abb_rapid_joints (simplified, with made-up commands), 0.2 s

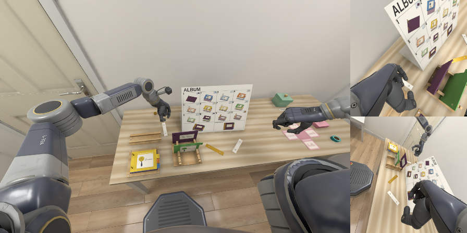R joints 102 89 -86 76 125 -90 -85, 324 -509 240, 0 0 -100, 49 87 0, 13, tips 17 27 107, 18 67 108, 6 43 74, -10 40 66, -21 39 60. L joints 15 83 -94 62 100 -68 24, 516 -14 148, -56 -8 -82, -75 47 46, 18, tips 17 -24 107, 17 -70 108, 6 -44 74, -10 -40 66, -21 -39 60. Torso joints 617. Base. Camera 109 -12 673, 63 -8 -77, -13 -99 0
T_ROB_R: MoveAbsJ [101.7,88.9,-86.0,75.9,124.6,-90.4,-85.0], v10, fine, tool0;
T_ROB_R: g_MoveTo 13.3;
T_ROB_R: Set_thumb [17.4,26.7,106.8];
T_ROB_R: Set_index [17.8,66.5,108.2];
T_ROB_R: Set_middle [6.4,43.4,74.0];
T_ROB_R: Set_ring [-9.9,40.3,66.1];
T_ROB_R: Set_little [-21.0,38.8,59.6];
T_ROB_L: MoveAbsJ [14.7,83.2,-94.5,61.8,100.5,-67.7,23.6], v10, fine, tool0;
T_ROB_L: g_MoveTo 18.3;
T_ROB_L: Set_thumb [16.6,-23.5,106.7];
T_ROB_L: Set_index [16.9,-69.9,107.7];
T_ROB_L: Set_middle [6.2,-43.7,73.9];
T_ROB_L: Set_ring [-9.9,-40.3,66.0];
T_ROB_L: Set_little [-21.4,-39.2,59.6];
Set_torso [616.9];
Set_base [0.0,0.0,0.0];

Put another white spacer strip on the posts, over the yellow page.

T_ROB_R: g_MoveTo 13.2;
T_ROB_R: Set_thumb [17.4,26.6,107.1];
T_ROB_R: Set_index [17.8,66.2,108.2];
T_ROB_R: Set_middle [6.4,43.5,73.9];
T_ROB_R: Set_ring [-10.0,40.4,65.8];
T_ROB_R: Set_little [-20.7,38.7,59.7];
T_ROB_L: MoveAbsJ [15.0,81.3,-93.5,61.1,98.9,-65.5,14.0], v80, fine, tool0;
T_ROB_L: g_MoveTo 18.4;
T_ROB_L: Set_thumb [16.6,-23.2,106.9];
T_ROB_L: Set_index [16.6,-70.1,107.7];
T_ROB_L: Set_middle [6.2,-43.7,74.1];
T_ROB_L: Set_little [-21.2,-39.2,59.5];
